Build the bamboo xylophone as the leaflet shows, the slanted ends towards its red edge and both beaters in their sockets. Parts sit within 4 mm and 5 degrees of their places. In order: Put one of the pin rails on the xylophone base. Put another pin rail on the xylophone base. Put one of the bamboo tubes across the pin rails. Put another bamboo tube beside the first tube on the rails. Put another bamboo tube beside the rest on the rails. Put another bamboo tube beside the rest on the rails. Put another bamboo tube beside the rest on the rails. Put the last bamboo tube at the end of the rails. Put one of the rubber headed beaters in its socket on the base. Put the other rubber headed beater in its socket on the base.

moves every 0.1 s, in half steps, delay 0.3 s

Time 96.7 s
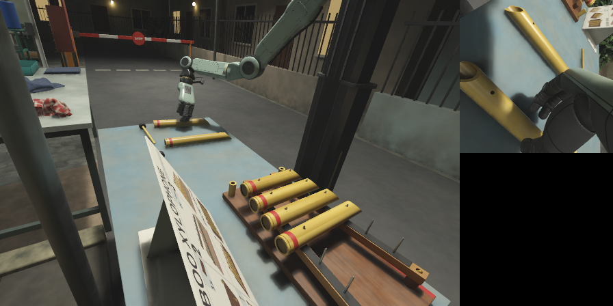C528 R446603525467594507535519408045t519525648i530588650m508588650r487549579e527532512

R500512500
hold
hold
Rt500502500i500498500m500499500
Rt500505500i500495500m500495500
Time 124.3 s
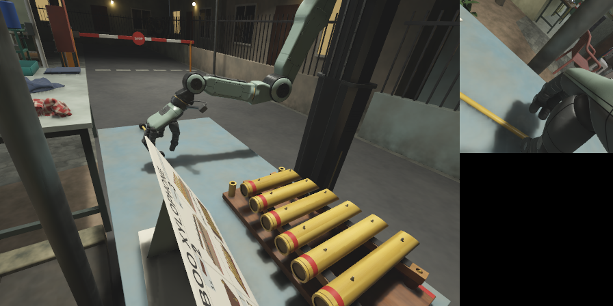C528 R446599427497600505417500444042t520525649i531587650m508587650r487549580e551545476

R500540500i500495500m500496500
R500532500t500504500i500495500m500496500
R500522500t499504500m500496500
R500510500m500496500
Rt500504499i500497499m500498499r500500499
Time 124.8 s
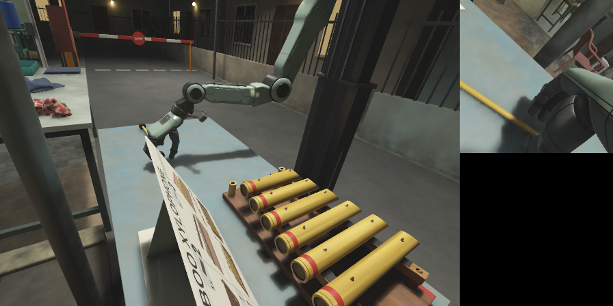C528 R446609427497600505417500443033t520530649i531582650m508583649r487549580e550545476

Rt500501500i500499500m500499500r500499500
Rt500502500i500498500m500499500
Rt500499501i500500501m500500501
Rt500503500i500496500m500497500
Rt500505500i500494500m500496500
Ri500494500m500495500
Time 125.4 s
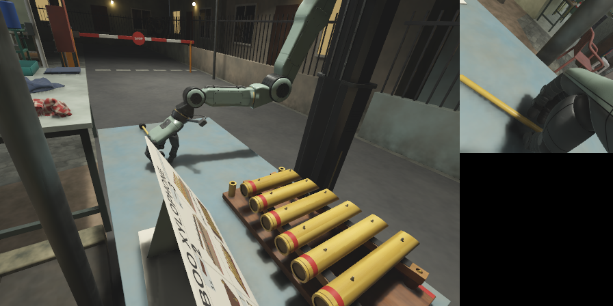C528 R446612427497600505417500444023t519535648i531576650m508578649r487548580e550545476

Rt500504500i500494500m500496500
Rt500504500i500494500m500496500
Rt500504500i500494499m500495500
Rt500499500i500498499
Rm500495500
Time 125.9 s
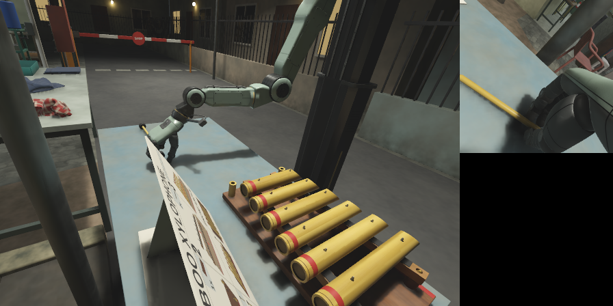C528 R446612427497600505417500444011t520540649i531569650m508572650r487548580e550545476

Rt500502500i499499500m501500500
Rt501508498i499497499m500500499r500501499
Rt501512497i499495499m500498499r500500497
Rt501512497i499494498m499496498r500500496
Rm500495498
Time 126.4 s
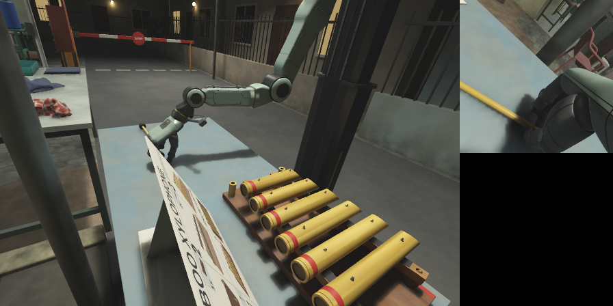C528 R446612427497600505417500444008t519540649i531566650m508568650r487548580e550545476

Rr500500496
Ri499493498
Rr500500497
Rr500501497
R500490500e500490500
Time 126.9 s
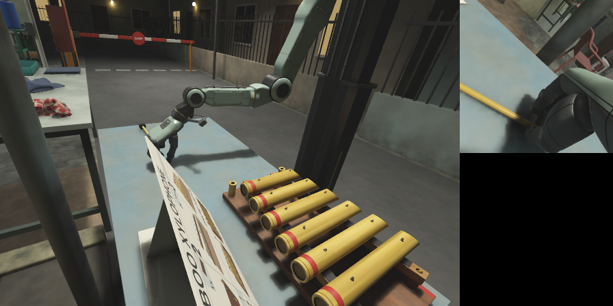C528 R446612427497600505417500444006t519543649i531566650m509568650r487548574e550545476

R500474500r500501497e500474500
R500458500e500462500
R501450501t502510497r500501498e500458500
R501450501e500458500
R500458500r499502499e500458500
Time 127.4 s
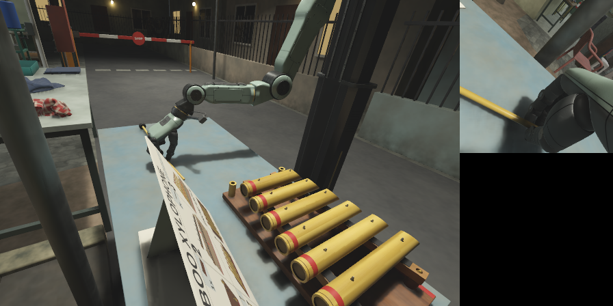C528 R446607427497600505417500444005t519542649i531565650m509568650r487549570e550543476

R500464500e499458499
R500476500e499462499
hold
hold
hold
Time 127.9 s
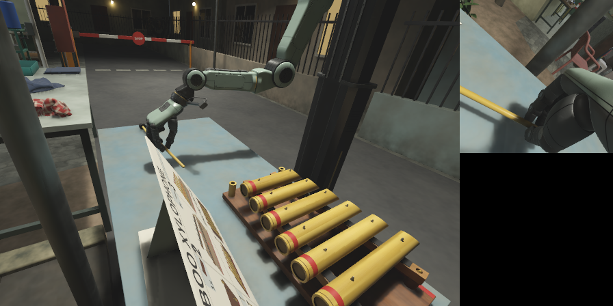C528 R446595427497600505417500444006t520542649i531565650m509568650r486552568e551531476

hold
hold
R504488496492506497500
R509480489481512490500
R514476485471520483500
R518476481465526475500
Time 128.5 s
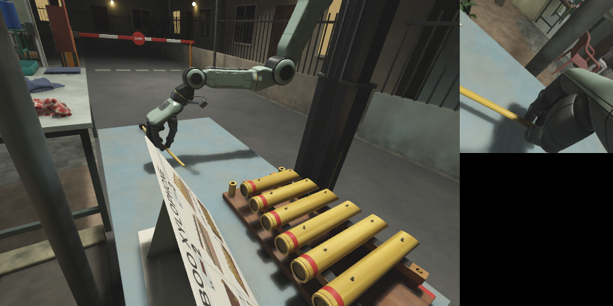C528 R446595427497600505417500444006t520542649i531565650m509568650r486552568e550529476

R521478479462528472500
R521480479461530471500
R521480479459530469500
R524482479461530468500
R525484480464530465500
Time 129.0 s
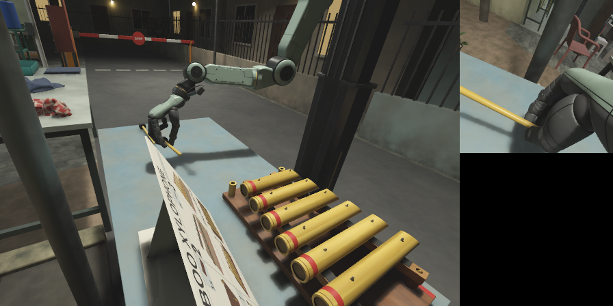C528 R451589422512596476408502461006t520542649i531565650m509568650r486552568e552529478

R527486479465528464500
R525486480465528464500
R525486480465528464500
R528488480465526461500
R530488479468526459500
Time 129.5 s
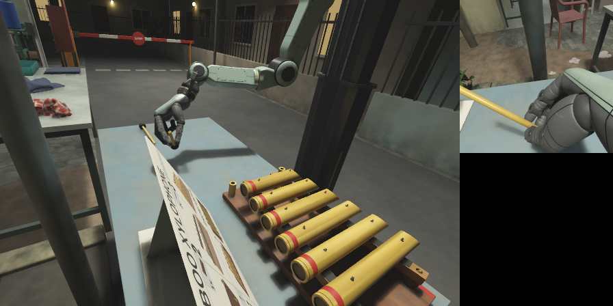C528 R459583414527574439404523485006t520542649i531565650m509568650r486552568e555530481

R530488479470526457500t503510497r500500499
R531488481470524457500
R531490481470524457500
R531488481471524456500
R532488479473522455500
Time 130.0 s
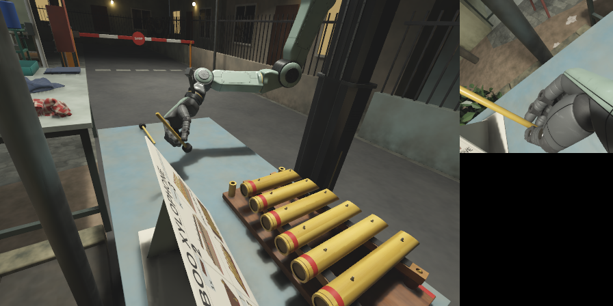C528 R466578407529539413417555497005t520542649i531565650m509568650r486552568e560532482

R532488479473522455500
R534490481473520455500
R534488481474520453500
R534486481474518450500
R535488482476516449500
